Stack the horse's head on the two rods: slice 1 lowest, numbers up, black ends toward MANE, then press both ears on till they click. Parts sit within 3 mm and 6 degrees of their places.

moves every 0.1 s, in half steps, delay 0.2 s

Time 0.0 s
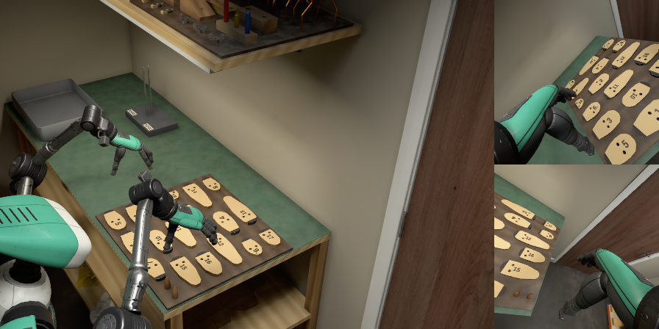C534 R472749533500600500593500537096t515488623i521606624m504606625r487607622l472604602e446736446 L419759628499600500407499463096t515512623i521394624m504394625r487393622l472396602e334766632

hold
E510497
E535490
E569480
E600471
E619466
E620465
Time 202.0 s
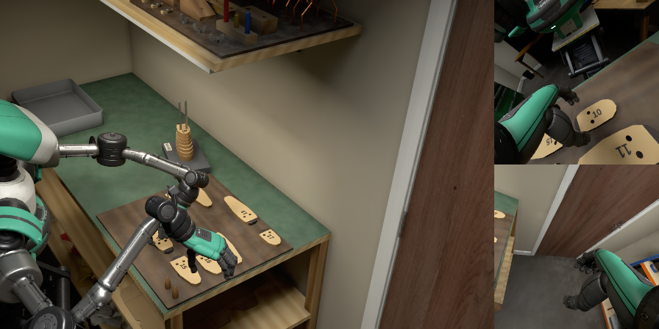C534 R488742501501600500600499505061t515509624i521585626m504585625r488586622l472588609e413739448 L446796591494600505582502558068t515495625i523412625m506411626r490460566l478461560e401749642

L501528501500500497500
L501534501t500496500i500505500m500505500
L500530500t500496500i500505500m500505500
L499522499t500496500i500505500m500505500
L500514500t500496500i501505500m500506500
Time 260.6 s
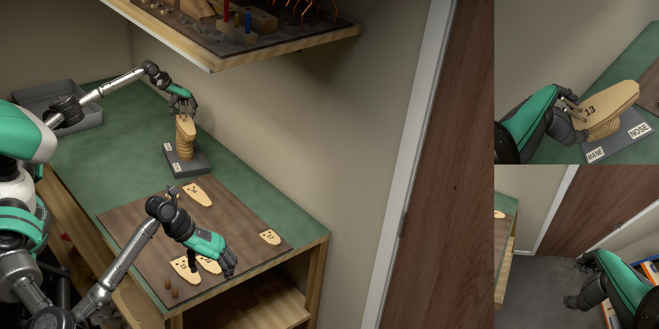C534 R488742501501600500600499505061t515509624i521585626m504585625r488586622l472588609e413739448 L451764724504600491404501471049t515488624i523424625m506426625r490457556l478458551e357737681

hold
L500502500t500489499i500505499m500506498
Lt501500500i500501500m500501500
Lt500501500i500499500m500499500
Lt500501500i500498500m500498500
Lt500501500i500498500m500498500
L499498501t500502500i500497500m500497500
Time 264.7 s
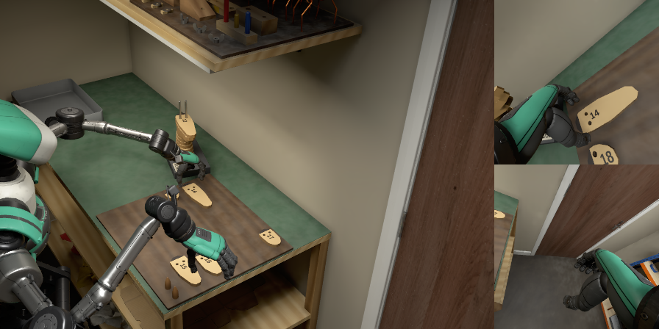C534 R488742501501600500600499505061t515509624i521585626m504585625r488586622l472588609e413739448 L461799669501600501418501442066t515494624i523414625m506412626r490460566l478461559e358748679

L500522500t500496500i500505500m500505500
L500512500t500496500i500505500m500505500
L500506500t500496500i500505500m500505500
Lt500501500i500501500m500506500
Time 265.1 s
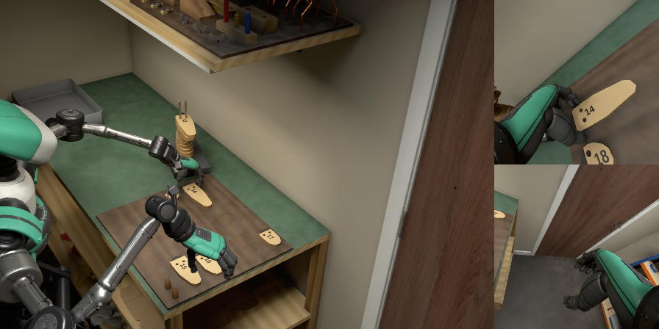C534 R488742501501600500600499505061t515509624i521585626m504585625r488586622l472588609e413739448 L461805669501600501418501442056t515489624i524419625m506418626r490460566l478461559e358750679

Lt500501500m500506500
Lt500496500i500502500m500501499
L500496500t500487499i499506500m500503499r500500498l501500498
L500478500t501479497i499509499m500506498r500500497
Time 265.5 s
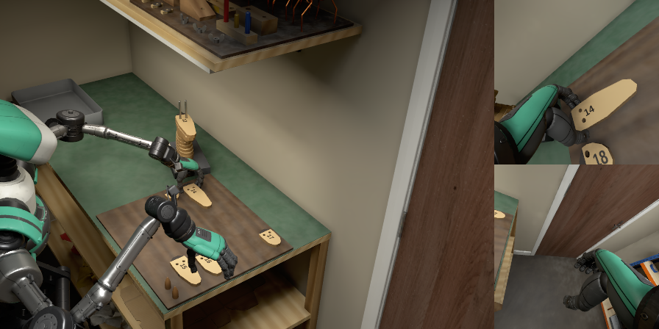C534 R488742501501600500600499505061t515509624i521585626m504585625r488586622l472588609e413739448 L461806669501600501418502442052t515490624i524422625m506424626r490460566l478461559e358750679

L500458500t501478496i499510498m500509497r500500497l501500497
L499448501t502478497i499512498m500511497r500500497
L499452499r500500497l501500497
L499470499r500500497
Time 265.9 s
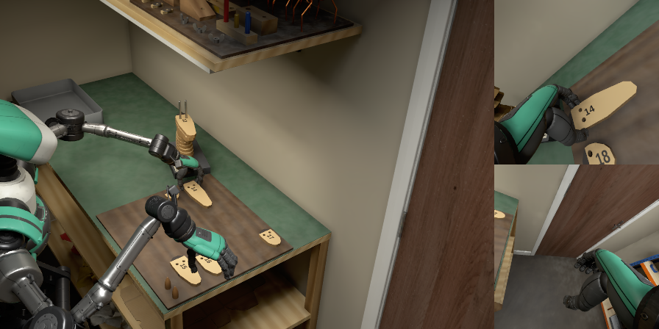C534 R488742501501600500600499505061t515509624i521585626m504585625r488586622l472588609e413739448 L461802669501600501418501442048t515486624i524422626m506424625r490460564l479461557e358749679

L500488500r500500497l500500498
Lt501478496r500499497l500500498
hold
L500498500r500499498l500499498
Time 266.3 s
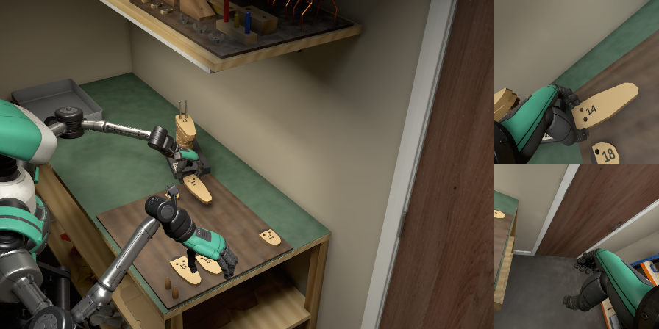C534 R488742501501600500600499505061t515509624i521585626m504585625r488586622l472588609e413739448 L461795669501600501418502442048t515486625i524423625m506424625r490460560l479461554e358747680

Le500510497
Le500524494
Lr500499499l500499499e498534493
Le500538492
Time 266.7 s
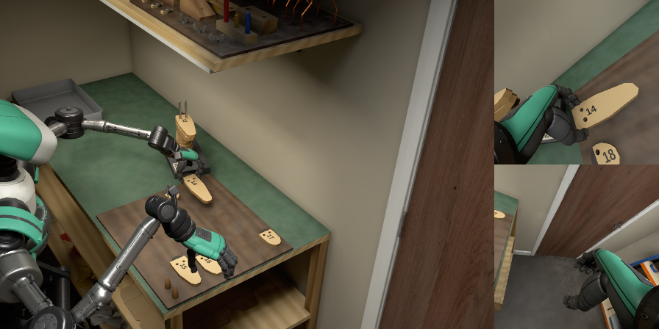C534 R488742501501600500600499505061t515509624i521585626m504585625r488586622l472588609e413739448 L461795669501600501418502442048t515486624i524423625m506424625r490459557l479460552e358748680

Le502540489
Lr499499499l500499500e501540487
Le501534487
hold
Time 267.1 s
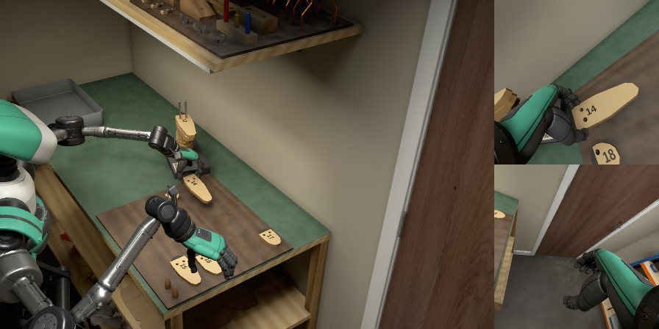C534 R488742501501600500600499505061t515509624i521585626m504585625r488586622l472588609e413739448 L461795669501600501418501442048t515486624i524423625m506424625r490458556l478459551e358756678

hold
hold
hold
L492478500
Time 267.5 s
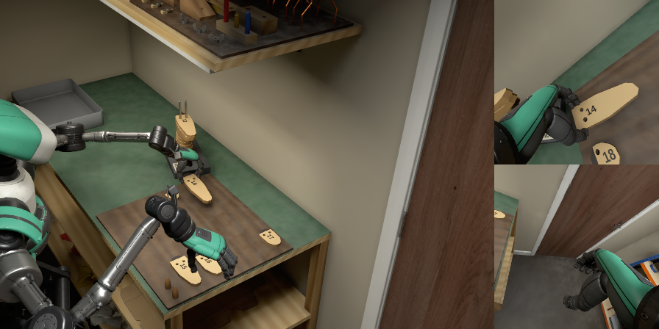C534 R488742501501600500600499505061t515509624i521585626m504585625r488586622l472588609e412739448 L461795669501600501418501442048t515486624i524423625m506424625r490457556l478458551e358760676

L479456502500504500500
L461432507500506500500
L448420515500508500500
L443414527500510500500
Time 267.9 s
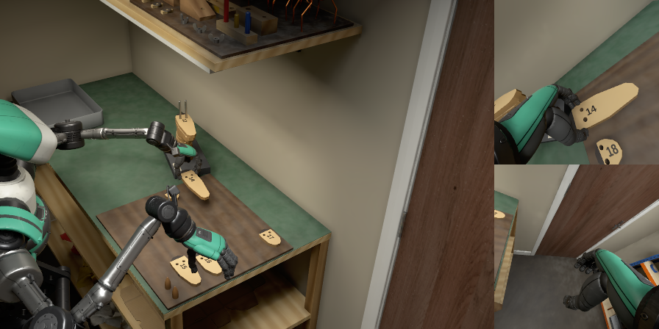C534 R488742501501600500600499505061t515509624i521585626m504585625r488586622l472588609e412739448 L458789669501600501417502444048t515486624i524423625m506424625r490457556l478458551e357758677

L444414538500510500500
L448416550500510500500
L455420561499510501500
L461426573499510501500
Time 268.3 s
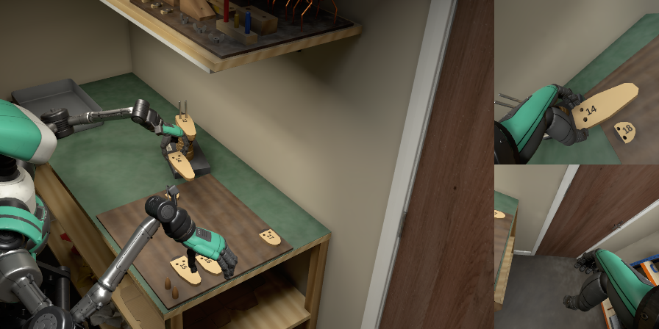C534 R488742501501600500600499505061t515509624i521585626m504585625r488586622l472588609e412739448 L447772675502600502414502449048t515486624i524423625m506424625r490457556l478458551e347750682

L465430579500510500500
L470434586500510500500
L474436588500508500500
L477440590500508500500
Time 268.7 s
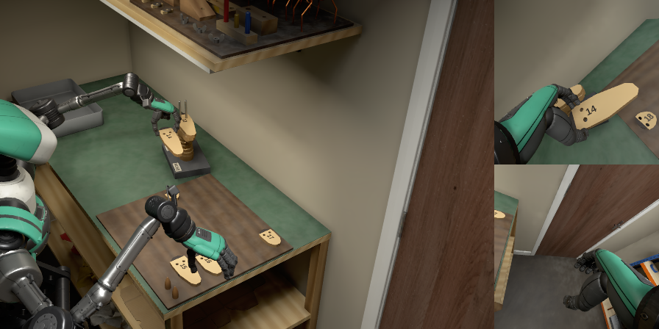C534 R488742501501600500600499505061t515509624i521585626m504585625r488586622l472588609e412739448 L439757690502600501410502456048t515486624i524423625m506424625r490457556l478458551e338743684

L481444591500510500500
L484448594500510500500
L488454590500508500500
L491466573501506501500
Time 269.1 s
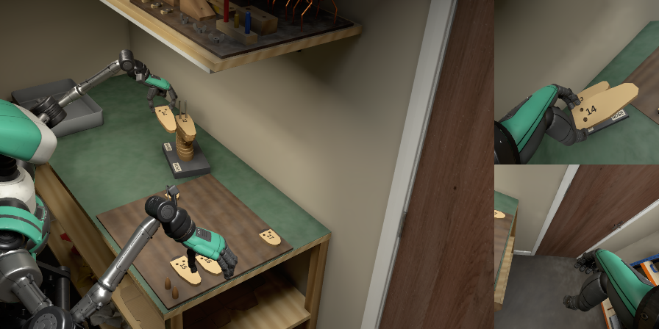C534 R488742501501600500600499505061t515509624i521585626m504585625r488586622l472588609e412739448 L434744709502600500407502462048t515486624i524423625m506424625r490457556l478458551e340740684

L494480554503506500500t503478496m499510498r500499500
L497494536
L497502521
L499504510500500500500
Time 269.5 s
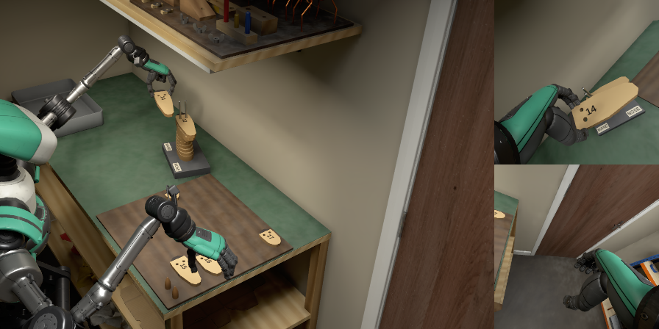C534 R488742501501600500600499505061t515509624i521585626m504585625r488586622l472588609e412739448 L432738724502600500406502467048t515486624i524423625m506424625r490457556l478458551e348738683

hold
hold
hold
Lt500478496m500509498
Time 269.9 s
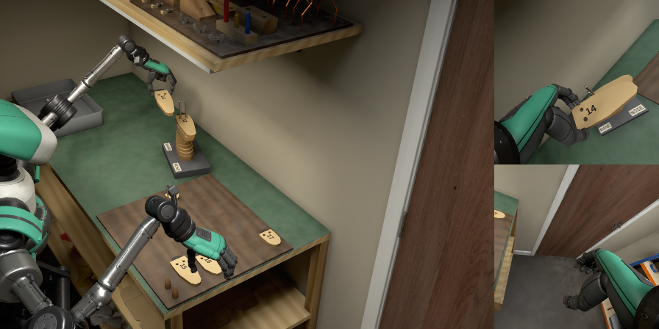C534 R488742501501600500600499505061t515509624i521585626m504585625r488586622l472588609e412739448 L432739725502600500405502467048t516486624i524423625m506424625r490457556l478458551e349738683

hold
hold
L517498499
L537500498500502500500
L555502496
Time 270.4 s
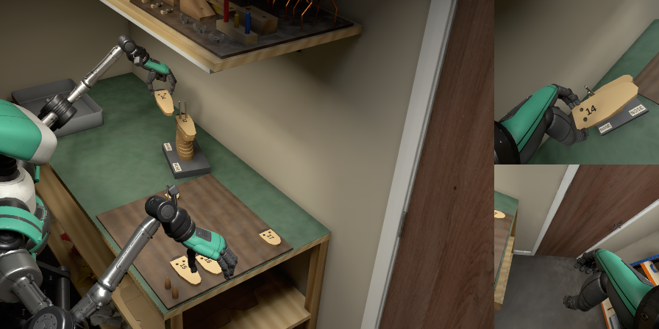C534 R488742501501600500600499505061t515509624i521585626m504585625r488586622l472588609e412739448 L432739725502600500406502467048t515486624i524423625m506424625r490457556l478458551e349738683

L564504496
L564502496500502500500
L555502496
L538506497
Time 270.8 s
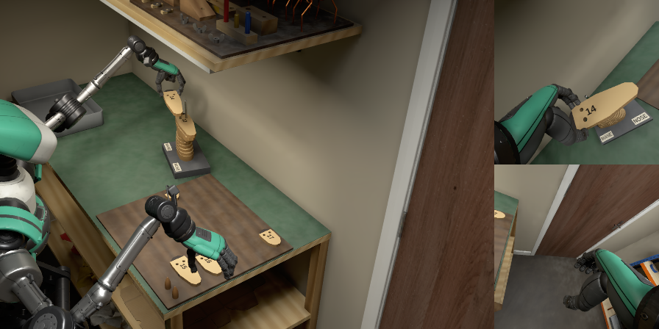C534 R488742501501600500600499505061t515509624i521585626m504585625r488586622l472588609e412739448 L442740725502600500405502468048t515486624i524423625m506424625r490457556l478458551e359737680

L520512499
L507516501
L501514501
L499510501
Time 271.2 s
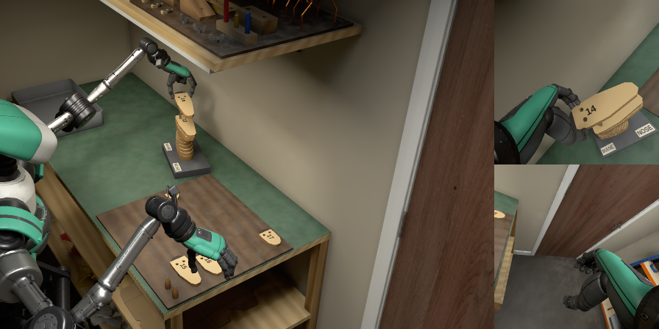C534 R488742501501600500600499505061t515509624i521585626m504585625r488586622l472588609e412739448 L451741725501600500405501469048t515486624i524423625m506424625r490457556l478458551e367734677

hold
hold
hold
hold
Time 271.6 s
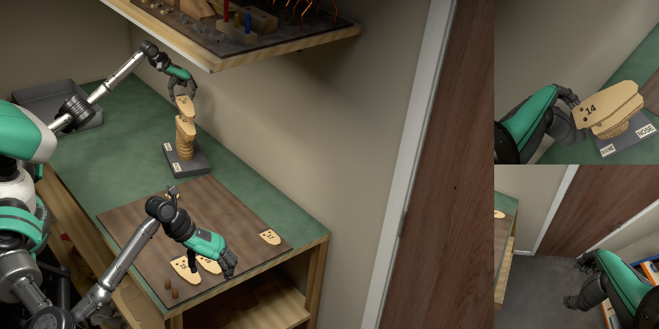C534 R488742501501600500600499505061t515509624i521585626m504585625r488586622l472588609e412739448 L451744725502600500405502469048t515486624i524423625m506424625r490457556l478458551e367736677

L499512501m500511497
L499532501
L500554500
L500566500
L499564501
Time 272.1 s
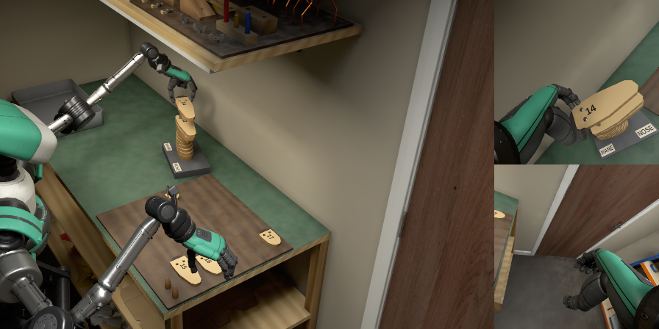C534 R488742501501600500600499505061t515509624i521585626m504585625r488586622l472588609e412739448 L451746725502600500405502469048t515486624i524423625m506424625r490457556l478458551e365738678

L499550501
L499530501
L499514499
hold
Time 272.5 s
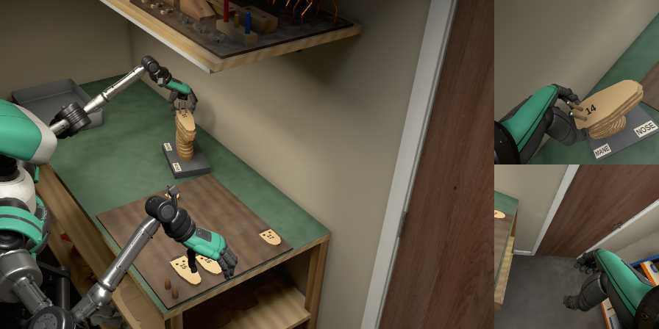C534 R488742501501600500600499505061t515509624i521585626m504585625r488586622l472588609e412739448 L451759725502600500405502469048t516486624i524423625m506424625r490457556l478458551e361744679

L500500500
hold
hold
L500502500t500489499i500506499m500505499
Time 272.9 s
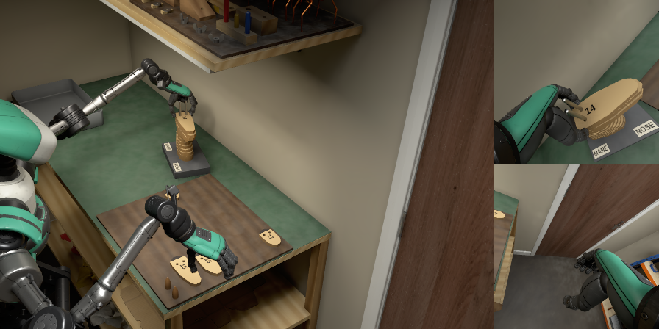C534 R488742501501600500600499505061t515509624i521585626m504585625r488586622l472588609e412739448 L451761725502600500405502469048t515486624i524423625m506424625r490457556l478458551e360745679

Lt501500500i500501500m500501500
Lt500501500i500499500m500499500
Lt500501500i500498500m500498500
L500502500t500501500i500498500m500498500
L499498501t500502500i500497500m500497500
L497482503t500507500i500492500m500491500r500502503l501502502
